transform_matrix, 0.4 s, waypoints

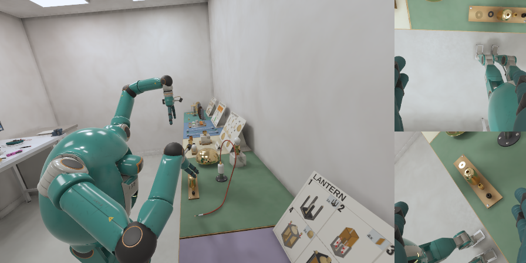R 379 29 233, 4 75 -66, 79 -43 -44, 126, tips 0 -75 146, 12 74 147, -12 74 147. L 318 361 393, 0 0 -100, 0 -100 0, 126, tips 0 75 145, 12 -74 147, -12 -74 147. Base. Camera 453 -738 643, 1 95 -30, 99 -5 -10
right matrix: 0.616 0.787 0.036 0.379 0.504 -0.429 0.750 0.029 0.606 -0.444 -0.661 0.233; gripper: 0.126; thumb: 0.000 -0.075 0.146; index: 0.012 0.074 0.147; middle: -0.012 0.074 0.147
left matrix: 1.000 0.000 0.002 0.318 0.000 -1.000 0.003 0.361 0.002 -0.003 -1.000 0.393; gripper: 0.126; thumb: 0.000 0.075 0.145; index: 0.012 -0.074 0.147; middle: -0.012 -0.074 0.147
base: 0.000 0.000 0.000

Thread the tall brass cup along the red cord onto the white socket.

right matrix: 0.439 0.826 0.354 0.445 0.649 -0.564 0.511 -0.037 0.622 0.005 -0.783 0.218
left matrix: 1.000 0.000 0.002 0.318 0.000 -1.000 0.003 0.361 0.002 -0.003 -1.000 0.392
